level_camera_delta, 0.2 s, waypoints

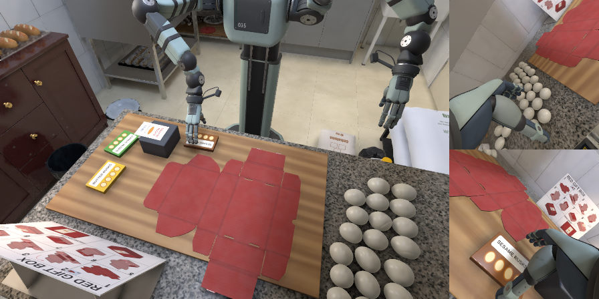R -114 696 716, 12 99 -4, -26 -1 -97, 81, tips 13 -19 99, 17 96 100, 3 97 101, -10 97 98. L 470 512 594, 0 100 0, 35 0 94, 81, tips 13 10 103, 18 -89 104, 3 -89 105, -11 -90 102. Base. Camera 1514, -2 75 67, 100 2 0

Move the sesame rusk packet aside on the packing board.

R499524498500500500500t500523506i500487504m500492502r500499501 L500500500500500500500
